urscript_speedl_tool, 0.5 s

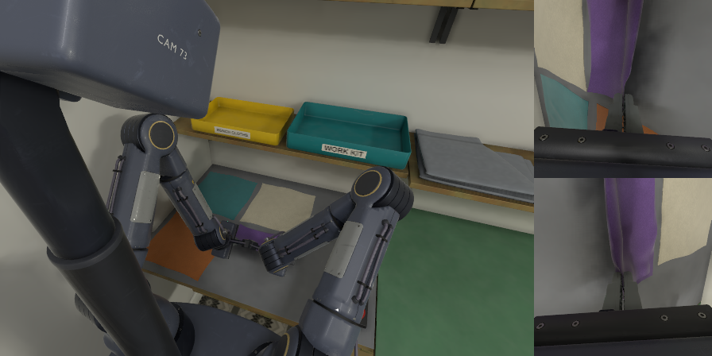R 70 777 563, 20 80 57, 26 -60 75, 3. L -107 778 623, 20 80 57, -27 60 -76, 2. Base. Camera 819, 1 62 78, 100 -1 0

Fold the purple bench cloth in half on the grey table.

speedl(in_tool([0.001, -0.059, 0.003, -0.08, 0.00, 0.00]), a=5) # right
rq_move(242) # right
speedl(in_tool([0.000, 0.059, 0.002, 0.09, -0.01, 0.00]), a=5) # left
rq_move(254) # left
set_base([0.000, 0.000, 0.000])
